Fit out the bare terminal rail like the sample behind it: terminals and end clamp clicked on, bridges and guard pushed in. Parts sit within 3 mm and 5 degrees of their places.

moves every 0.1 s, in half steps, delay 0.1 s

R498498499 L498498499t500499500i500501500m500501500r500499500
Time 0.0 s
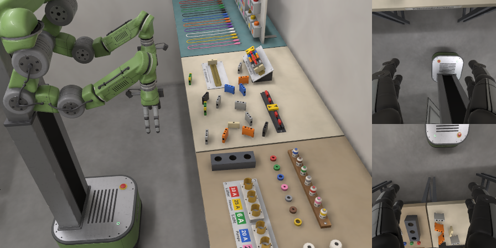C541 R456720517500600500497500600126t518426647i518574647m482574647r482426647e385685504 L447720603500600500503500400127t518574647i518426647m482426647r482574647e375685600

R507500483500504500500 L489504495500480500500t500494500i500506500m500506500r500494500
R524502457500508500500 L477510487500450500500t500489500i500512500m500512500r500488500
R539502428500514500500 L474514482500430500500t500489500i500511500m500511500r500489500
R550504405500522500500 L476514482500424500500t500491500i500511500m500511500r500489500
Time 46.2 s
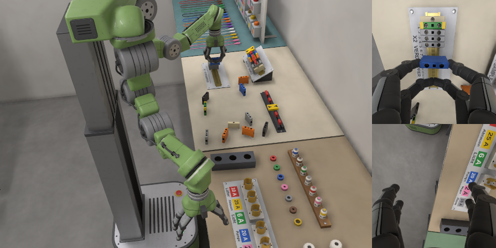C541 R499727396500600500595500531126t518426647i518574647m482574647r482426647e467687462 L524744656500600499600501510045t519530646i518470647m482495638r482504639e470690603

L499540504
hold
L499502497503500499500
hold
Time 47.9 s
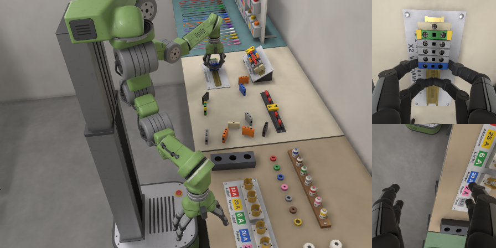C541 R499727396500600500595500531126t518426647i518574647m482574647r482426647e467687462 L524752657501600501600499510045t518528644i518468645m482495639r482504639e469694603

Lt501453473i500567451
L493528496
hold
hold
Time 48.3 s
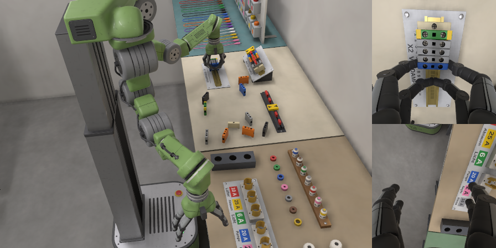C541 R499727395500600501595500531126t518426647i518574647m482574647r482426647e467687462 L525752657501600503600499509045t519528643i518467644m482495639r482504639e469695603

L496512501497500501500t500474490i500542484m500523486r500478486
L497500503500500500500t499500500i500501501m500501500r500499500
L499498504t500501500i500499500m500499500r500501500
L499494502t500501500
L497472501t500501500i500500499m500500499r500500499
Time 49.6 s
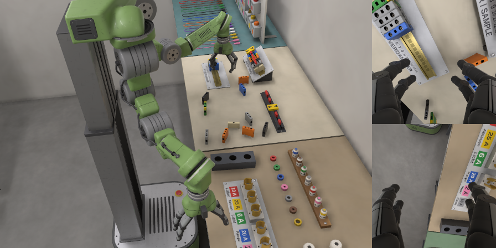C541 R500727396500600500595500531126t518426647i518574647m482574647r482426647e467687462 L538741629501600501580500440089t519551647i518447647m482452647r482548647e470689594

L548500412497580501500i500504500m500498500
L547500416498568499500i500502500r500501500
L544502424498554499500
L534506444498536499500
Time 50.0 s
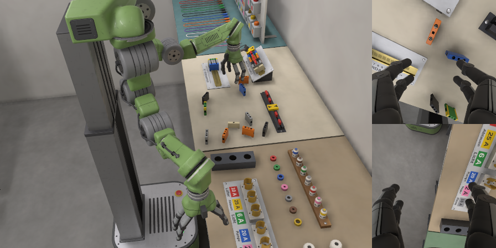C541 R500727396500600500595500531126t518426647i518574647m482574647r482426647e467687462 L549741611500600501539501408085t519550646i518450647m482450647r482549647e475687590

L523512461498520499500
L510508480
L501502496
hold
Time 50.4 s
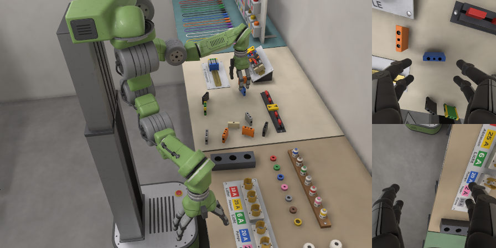C541 R500727396500600500595500531126t518426647i518574647m482574647r482426647e467687462 L552743605500600500531500405085t519550646i518450647m482450647r482549647e477688588

hold
L496520501t500497500i500503500m500502500r500498500
L496540501t500492500i500508500m500508500r500492500
L497540501t500489500i500512500m500512500r500489500
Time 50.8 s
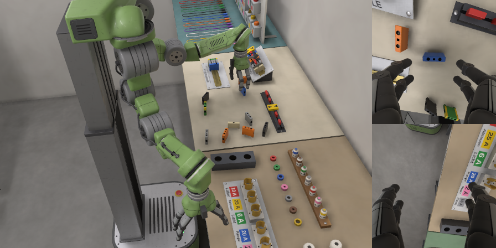C541 R499727396500600500595500531126t518426647i518574647m482574647r482426647e467687462 L551746605500600500531500405081t519548646i518451647m482451647r482549647e477689588

L497530503t500491500i500512500m500512500r500489500
L497520501t500493500i500512500m500512500r500488500
L497510501t500491500i500512500m500512500r500488500
Lt500489500i500512500m500512500r500488500
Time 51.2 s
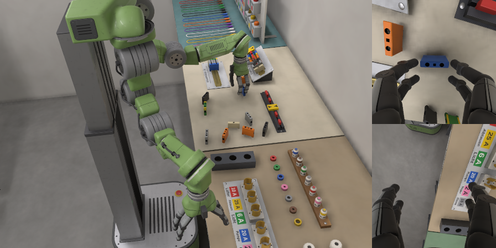C541 R500727396500600500595500531126t518426647i518574647m482574647r482426647e467687462 L552752605500600500531500405055t519536646i518466647m482466647r482534647e476691588

Lt500488500i500512500m500513500r500487500
Lt500492499i500514497m500512497r500488497
Lt500472489i500542481m500535482r500465482
L497496501t500456476i500560458m500549462r500450462
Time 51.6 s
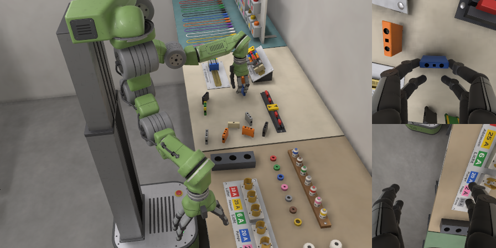C541 R499727396500600500595500531126t518426647i518574647m482574647r482426647e467687462 L551752605500600500531500405047t519532647i518469648m482482645r482518645e476691588

L497468501t500451471i500563450m500543462r500457462
L496440505500498500500t499449469i500565448m500538468r500462468
L483426522500482500500t499450470m500538470r500462469
L470428543500460500500
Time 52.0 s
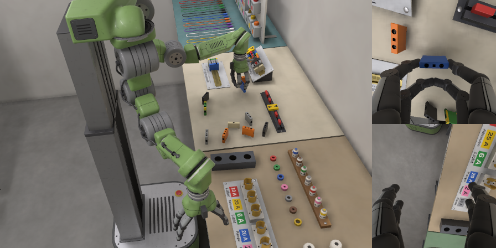C541 R500727396500600500595500531126t518426647i518574647m482574647r482426647e467687462 L551744606500600500533500406045t518530646i518470647m482496638r482505638e475688589

L453454571500438500500m500538468
L442484593499422502500
L439500603499412502500m500538466r500461466
L441502603499406502500
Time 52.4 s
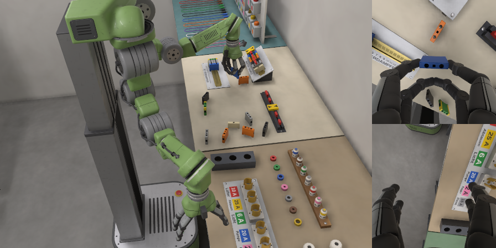C541 R499727396500600500595500531126t518426647i518574647m482574647r482426647e467687462 L541736622500600500574499433045t518530646i518470647m482496639r482505639e471687593

L440500605502408501500
L442502606502416501500
L448522593502432501500
L458540575502450501500
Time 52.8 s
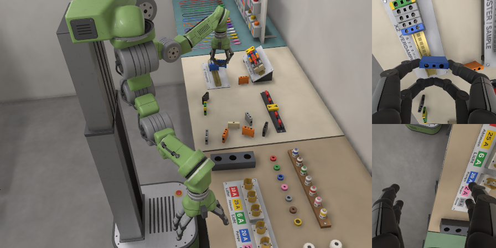C541 R499727396500600500595500531126t518426647i518574647m482574647r482426647e467687462 L528738647501600500600499497045t518530646i518470647m482496639r482505639e469690600

L476552543502474501500
L491550514502492501500
L497530501
hold
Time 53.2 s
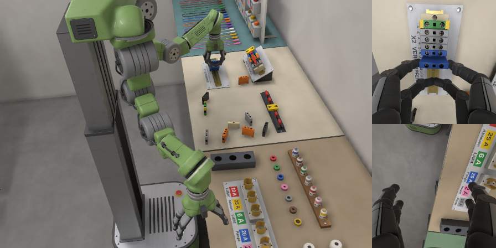C541 R500727396500600500595500531126t518426647i518574647m482574647r482426647e467687462 L525748653500600500600500510045t518530646i518470647m482496639r482505639e468694601

hold
hold
L497504501500498500500
L497510503
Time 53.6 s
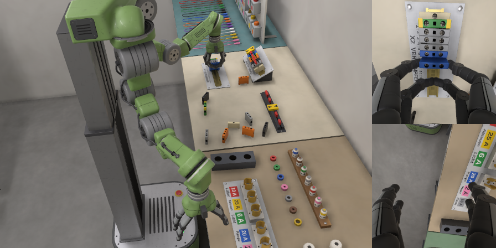C541 R499727396500600500595500531126t518426647i518574647m482574647r482426647e467687462 L525748653500600500600500510045t518530646i518470647m482496639r482505639e468694601

L497512503
L497512503
L497514501
L497514501
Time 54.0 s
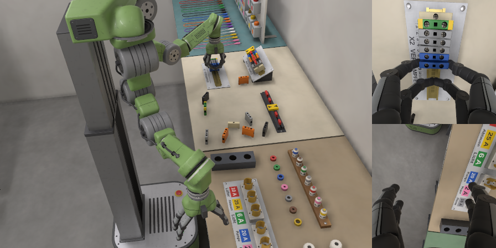C541 R500727396500600500595500531126t518426647i518574647m482574647r482426647e467687462 L524751654500600500599500511045t518530646i518470647m482496639r482505639e468695601

L496514499
L495522496t500452471i499567447
L495526496
L495530496t501453474i499567449
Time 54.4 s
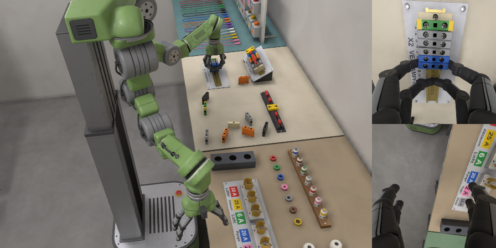C541 R499727396500600500595500531126t518426647i518574647m482574647r482426647e467687462 L525752654501600502599499511045t518528644i518468645m482496639r482505639e468696601

L495530496t501452472i500566451
Li500566453
hold
hold
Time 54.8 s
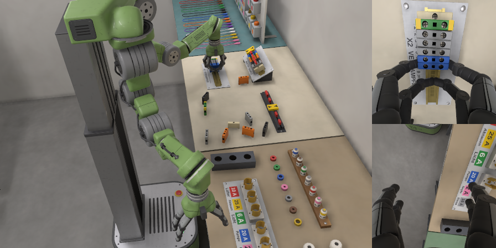C541 R499727395500600501595500531126t518426647i518574647m482574647r482426647e467687462 L525753654501600503599499510045t519528643i518468644m482496639r482505639e468696601

L496512501496498501500t500473491i500541485m500522486r500477486
L497500501500500500500t500501500i500501501m500501500r500499500
L497498501t500501500i500500501m500499500r500501500
L497494501t500501500i500499500
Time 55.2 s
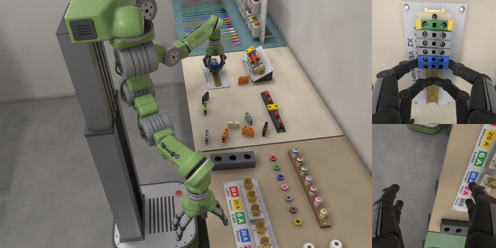C541 R500727396500600500595500531126t518426647i518574647m482574647r482426647e467687462 L525752654500600503600499510049t519531644i518466645m482494640r482507640e468696600

L497474501t500501499m500500499r500500499
L497450501t500502500i500499500m500499500r500501500
L497438501t500509501i500492500m500484503r500516503
L498444499499500502500t500514502i500487501m500471506r500529506
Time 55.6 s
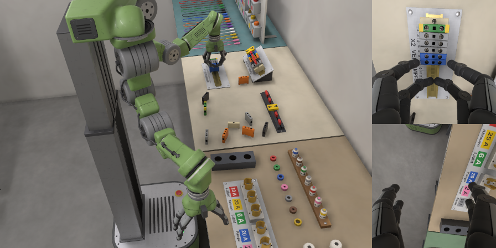C541 R500727396500600500595500531126t518426647i518574647m482574647r482426647e467687462 L525743654501600503599499510056t519535644i518463645m482490641r482511641e468693601

L498466499t500510502i500491501m500471505r500528505
L500488500t500503501i500497501m500480503r500519503
Lt500498501i500502501m500490501r500510501
Li500503500
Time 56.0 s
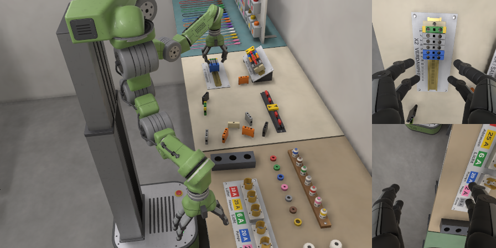C541 R500727396500600500595500531126t518426647i518574647m482574647r482426647e467687462 L525739654500600503600500510072t519543646i518455647m482461646r482539647e469691602

Lm500497500
hold
Li500501500r500501500
L496500499
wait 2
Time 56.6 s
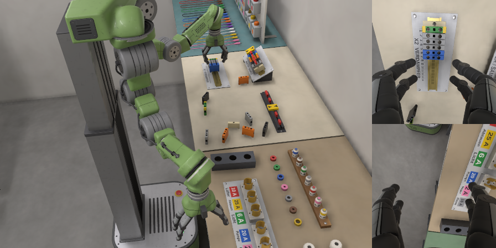C541 R500727396500600500595500531126t518426647i518574647m482574647r482426647e467687462 L525739654500600503600500510069t519542647i518458646m482458646r482542647e469691601

hold
B501502500
B502507500
B503510499
hold
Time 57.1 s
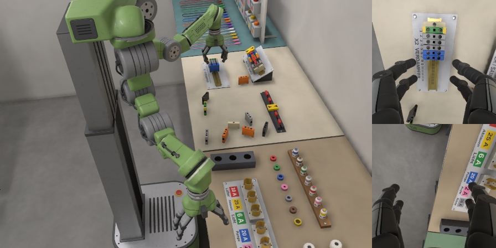C541 R500727397500600501595500531126t518426647i518574647m482574647r482426647e467687464 L525738655500600503600500510069t519542647i518458646m482458646r482542647e469691604

hold
hold
hold
hold
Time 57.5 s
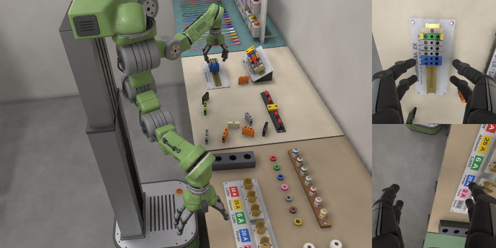C541 R500727399500600500595500530126t518426647i518574647m482574647r482426647e467687465 L525739657500600503600500510069t519542647i518458646m482458646r482542647e469691604

hold
hold
hold
hold
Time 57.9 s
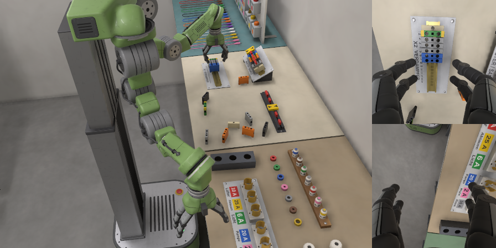C541 R500727399500600500595500530126t518426647i518574647m482574647r482426647e467687464 L525739657500600503600500510069t519542647i518458646m482458646r482542647e470691604

hold
hold
B500499501
B501499502
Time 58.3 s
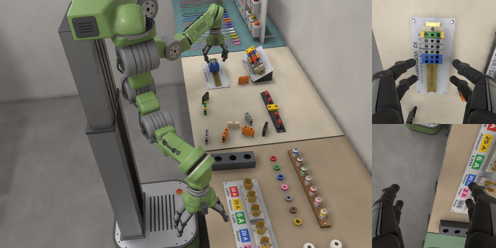C541 R500727399500600500595500530126t518426647i518574647m482574647r482426647e467687464 L525739657500600503600500510069t519542647i518458646m482458646r482542647e469691604

hold
hold
hold
hold
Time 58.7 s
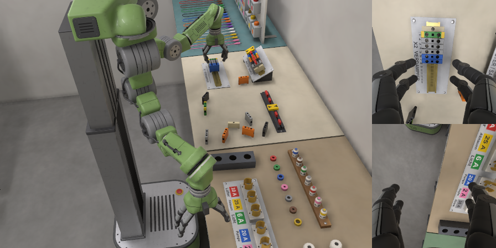C541 R501727399500600500595500531126t518426647i518574647m482574647r482426647e468687464 L525739657500600503599500510069t519542647i518458646m482458646r482542647e470691604

hold
B499499499
B497499499
hold
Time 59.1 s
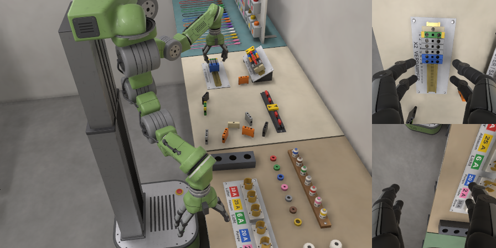C541 R500727399500600500595500531126t518426647i518574647m482574647r482426647e467687464 L525739656500600503600500510069t519542647i518458646m482458646r482542647e469691604

hold
hold
hold
hold
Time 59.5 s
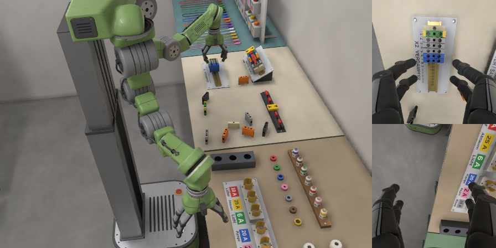C541 R500727398500600500595500531126t518426647i518574647m482574647r482426647e467687464 L525739656500600503600500510069t519542647i518458646m482458646r482542647e469691604

hold
hold
hold
B502500500
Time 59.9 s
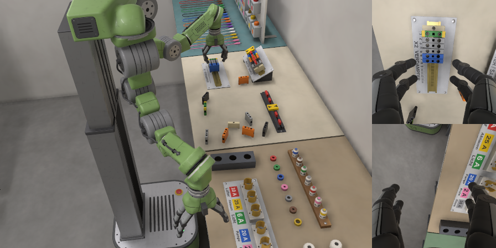C541 R500727398500600500595500531126t518426647i518574647m482574647r482426647e467687464 L525739656500600503600500510069t519542647i518458646m482458646r482542647e469691604

B504501501
B504501501
hold
hold
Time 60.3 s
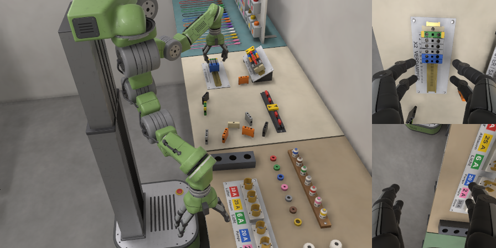C541 R501727399500600500595500531126t518426647i518574647m482574647r482426647e468687464 L526739657500600503599500510069t519542647i518458646m482458646r482542647e470691604

hold
hold
hold
hold
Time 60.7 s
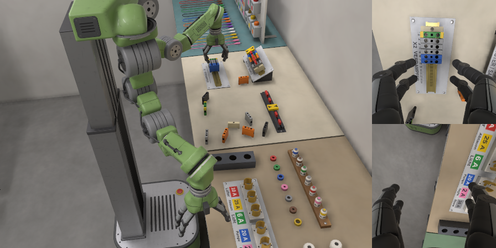C541 R501727399500600500595500531126t518426647i518574647m482574647r482426647e468687464 L525739657500600503599500510068t519542647i518458646m482458646r482542647e470691604

hold
B498500500
B495499500
B494499500
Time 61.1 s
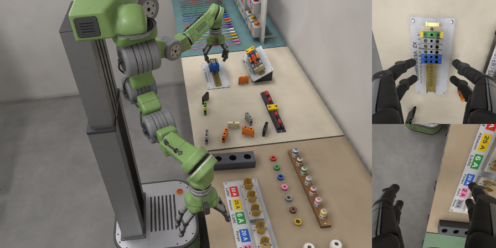C541 R501727399500600500595500531126t518426647i518574647m482574647r482426647e467687464 L526739657500600503599500510068t519542647i518458646m482458646r482542647e469691604

hold
hold
hold
hold
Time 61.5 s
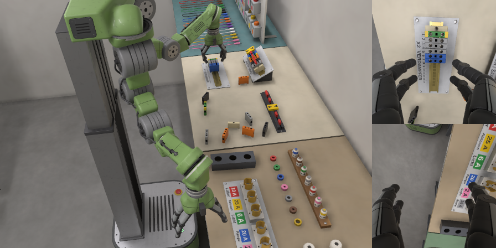C541 R499727398500600500595500531126t518426647i518574647m482574647r482426647e466687464 L523739656500600503599500510068t519542647i518458646m482458646r482542647e468691604

hold
hold
hold
hold
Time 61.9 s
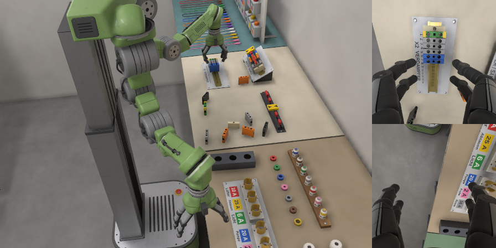C541 R499727398500600500595500531126t518426647i518574647m482574647r482426647e467687464 L524739656500600503599500510068t519542647i518458646m482458646r482542647e468691604

hold
hold
hold
B502501500
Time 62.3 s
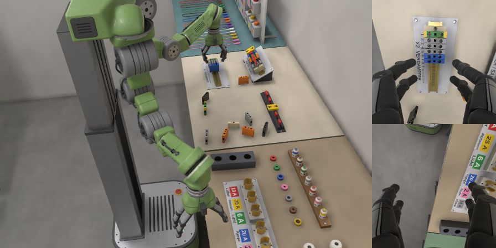C541 R500727398500600500595500531126t518426647i518574647m482574647r482426647e467687464 L524739656500600503599500510068t519542647i518458646m482458646r482542647e468691604

B504502499
hold
hold
hold
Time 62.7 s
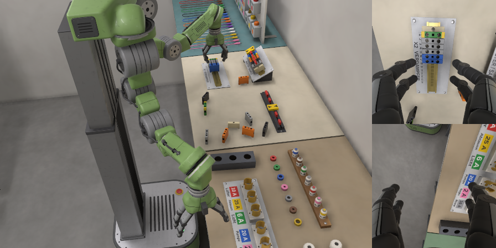C541 R500727399500600500595500531126t518426647i518574647m482574647r482426647e467687464 L526739657500600503600500510068t519542647i518458646m482458646r482542647e469691604

hold
hold
B499500500
B498500501
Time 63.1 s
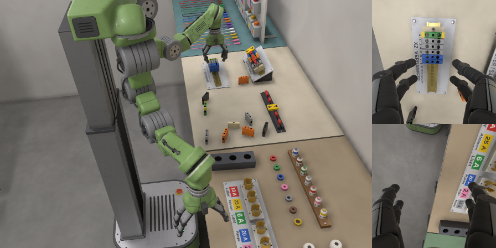C541 R500727399500600500595500531126t518426647i518574647m482574647r482426647e467687464 L525739657500600503600500510068t519542647i518458646m482458646r482542647e469691604

hold
hold
hold
hold
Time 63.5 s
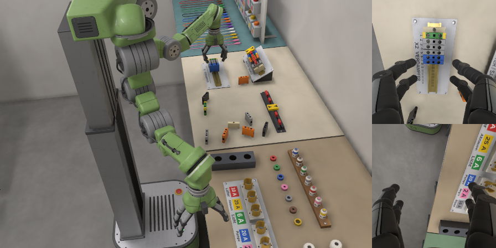C541 R500727399500600500595500531126t518426647i518574647m482574647r482426647e467687464 L524739657500600503599500510068t519542647i518458646m482458646r482542647e469691604

hold
B501498500
B502495501
hold
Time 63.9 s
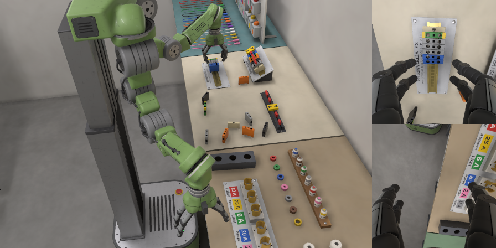C541 R500726399500600500595500531126t518426647i518574647m482574647r482426647e468687464 L525739657500600503599500510068t519542647i518458646m482458646r482542647e469691604

hold
hold
hold
hold
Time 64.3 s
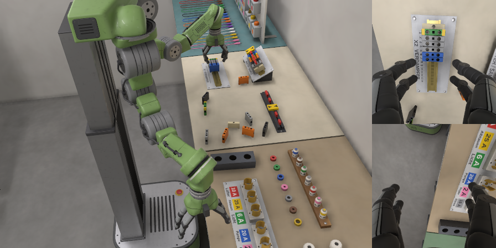C541 R501727398500600500595500531126t518426647i518574647m482574647r482426647e468687463 L525739656500600503599500510068t519542647i518458646m482458646r482542647e469691603

hold
hold
hold
hold
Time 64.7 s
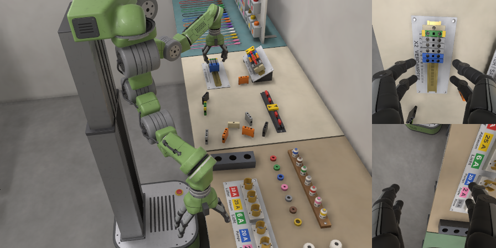C541 R501727398500600500595500531126t518426647i518574647m482574647r482426647e468687463 L525739656500600503599500510068t519542647i518458646m482458646r482542647e469691603

hold
hold
B500501500
B499504500
B498504501
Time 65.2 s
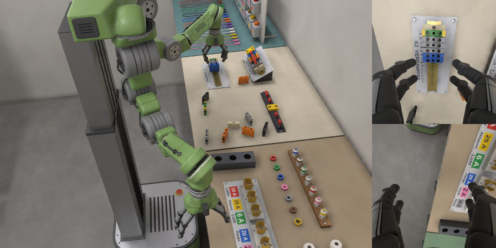C541 R501727398500600500595500531126t518426647i518574647m482574647r482426647e468687464 L525739656500600503599500510068t519542647i518458646m482458646r482542647e469691604

hold
hold
hold
hold
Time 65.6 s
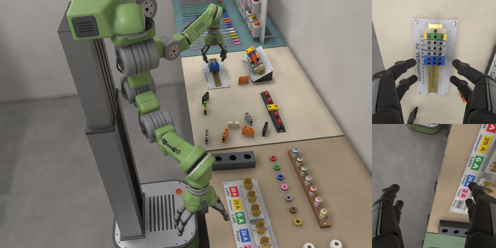C541 R500726399500600500595500531126t518426647i518574647m482574647r482426647e467687465 L524739658500600503599500510068t519542647i518458646m482458646r482542647e468691604

hold
hold
hold
hold
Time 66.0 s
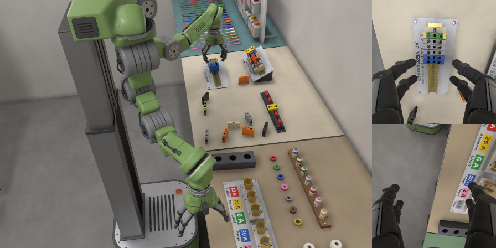C541 R500727399500600500595500531126t518426647i518574647m482574647r482426647e467687464 L524739657500600503599500510068t519542647i518458646m482458646r482542647e468691604

B500501499
B501501497
hold
hold
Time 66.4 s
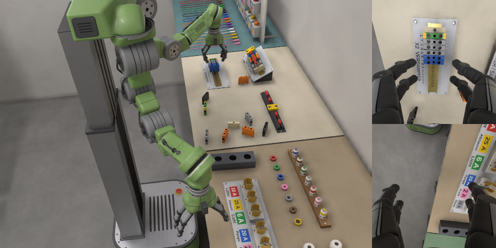C541 R500727399500600500595500531126t518426647i518574647m482574647r482426647e467687465 L525739657500600503600500510068t519542647i518458646m482458646r482542647e469691604

hold
hold
hold
B500499500
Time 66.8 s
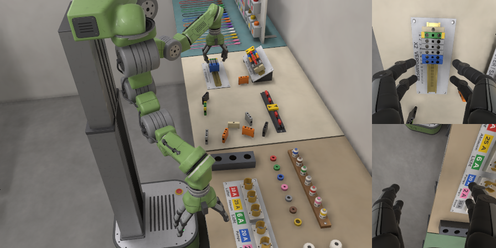C541 R500727399500600500595500531126t518426647i518574647m482574647r482426647e467687465 L525739657500600503600500510068t519542647i518458646m482458646r482542647e469691604

B500497499
hold
hold
hold
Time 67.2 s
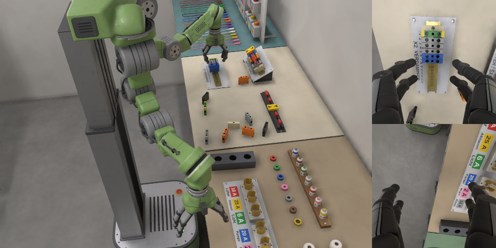C541 R500727398500600500595500530126t518426647i518574647m482574647r482426647e467687464 L525739656500600503600500510068t519542647i518458646m482458646r482542647e469691604

hold
hold
B500500501
B501499503
